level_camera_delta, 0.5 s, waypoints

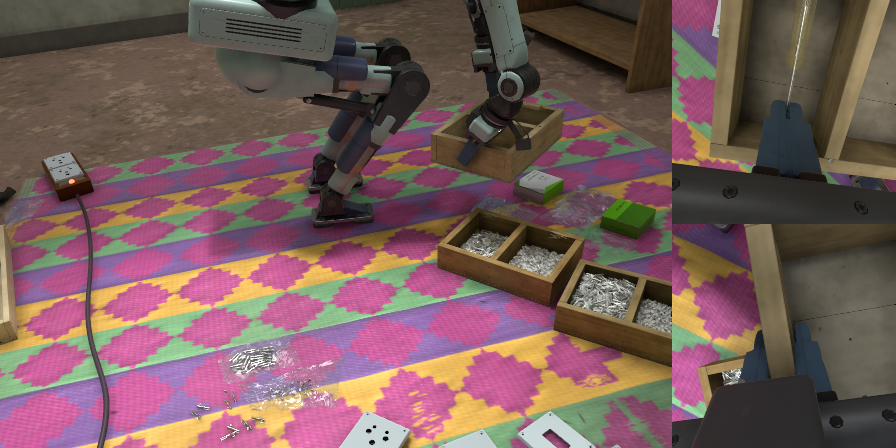R 252 616 1245, -36 86 35, 65 -3 76, 20. L 351 542 1414, 15 98 -12, -65 0 -76, 1. Camera 829, -4 53 85, 100 8 0

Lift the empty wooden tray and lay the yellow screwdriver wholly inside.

R501498500503500497481 L499563499502500499499
